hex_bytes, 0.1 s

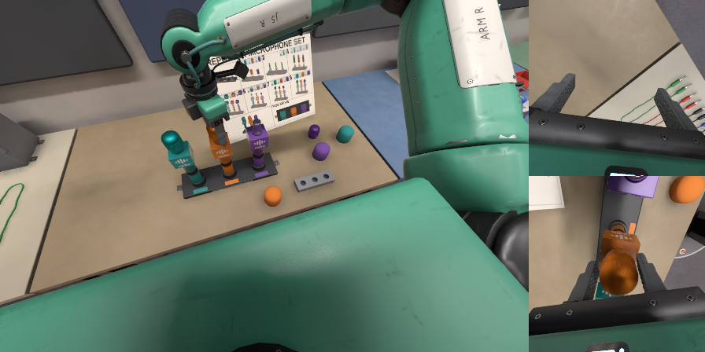R -126 348 335, 1 100 0, 61 0 -79, 53. L -554 269 171, 0 100 -1, -58 -1 -81, 110. Base. Camera 566, 0 86 50, 100 0 0

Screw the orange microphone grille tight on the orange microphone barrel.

7FB8098047F88185FD855800800800800800800000800800800
